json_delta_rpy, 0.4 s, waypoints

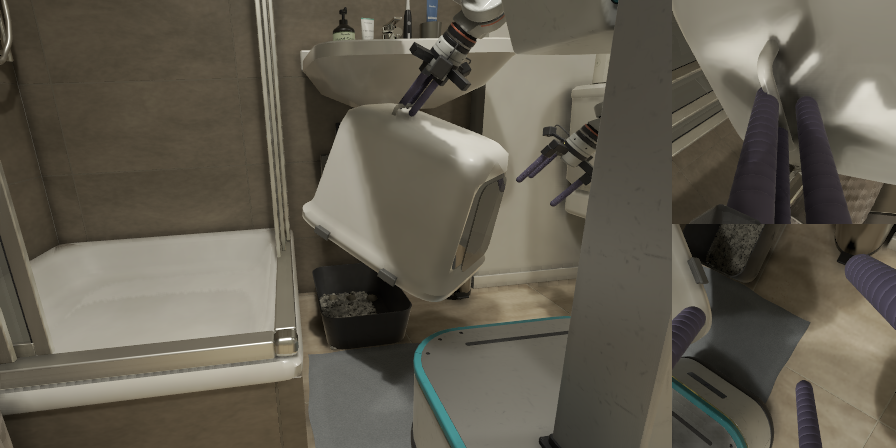R 503 -217 503, 45 46 -76, 87 -40 28, 116. L 442 166 720, 49 45 -74, -55 -50 -67, 18. Camera -435 452 712, 95 -12 -28, -13 -99 -4

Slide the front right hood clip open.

{"right": {"position": {"x": 0.0, "y": -0.2, "z": 0.4}}, "left": {"position": {"x": -40.0, "y": 3.9, "z": 27.3}, "rotation": {"roll": 0.2, "pitch": -0.3, "yaw": 18.5}, "grip": 0.00}}
